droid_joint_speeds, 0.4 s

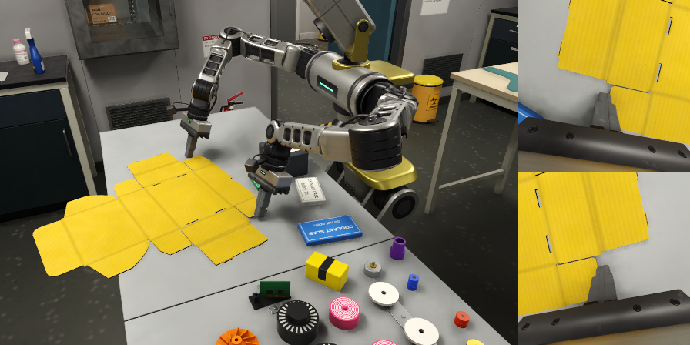R joints 106 48 -116 109 -101 60 50, 489 -189 19, 33 8 -94, 26 -96 1, 0. L joints 106 49 -115 132 -111 77 101, 386 188 18, 33 11 -94, 27 -96 -1, 0. Torso joints 345. Base. Camera 659 970 623, -28 -81 -51, -94 34 -2

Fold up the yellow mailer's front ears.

[0.05, 0.19, -0.02, 0.57, -0.32, 0.27, 0.92, 1.00, 0.01, 0.13, 0.00, -0.17, 0.05, -0.25, -0.76, 1.00, 0.000, 0.000, 0.000, 0.000]
